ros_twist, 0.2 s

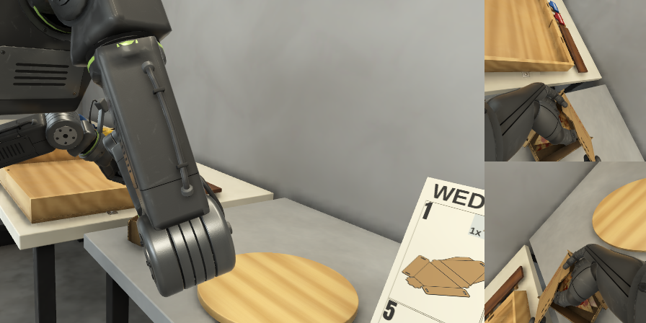R 377 -26 951, 61 72 -33, 51 -68 -53, 28, tips 8 11 104, 14 67 105, 6 37 63, -8 33 56, -18 33 50. L 375 62 951, 65 -68 -33, -47 -70 53, 28, tips 9 -12 104, 14 -68 106, 5 -37 63, -8 -34 56, -17 -33 50. Base. Camera -243 -665 1190, 78 59 -21, 61 -79 7

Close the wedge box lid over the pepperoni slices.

right_twist: {linear: {x: -0.009, y: 0.010, z: -0.015}, angular: {x: 0.27, y: 0.27, z: 0.49}}
right_gripper: {position: 0.028}
right_thumb: {thumb_x: 0.005, thumb_y: -0.001, thumb_z: -0.001}
right_index: {index_x: 0.000, index_y: 0.000, index_z: 0.000}
right_middle: {middle_x: 0.000, middle_y: 0.000, middle_z: 0.000}
right_ring: {ring_x: 0.000, ring_y: 0.000, ring_z: 0.000}
right_little: {little_x: 0.000, little_y: 0.000, little_z: 0.000}
left_twist: {linear: {x: -0.012, y: -0.013, z: -0.013}, angular: {x: -0.29, y: 0.28, z: -0.49}}
left_gripper: {position: 0.028}
left_thumb: {thumb_x: 0.006, thumb_y: 0.002, thumb_z: -0.003}
left_index: {index_x: -0.004, index_y: -0.003, index_z: -0.005}
left_middle: {middle_x: 0.000, middle_y: 0.000, middle_z: 0.000}
left_ring: {ring_x: 0.000, ring_y: 0.000, ring_z: 0.000}
left_little: {little_x: 0.000, little_y: 0.000, little_z: 0.000}
cmd_vel: {linear: {x: 0.000, y: 0.000}, angular: {z: 0.00}}
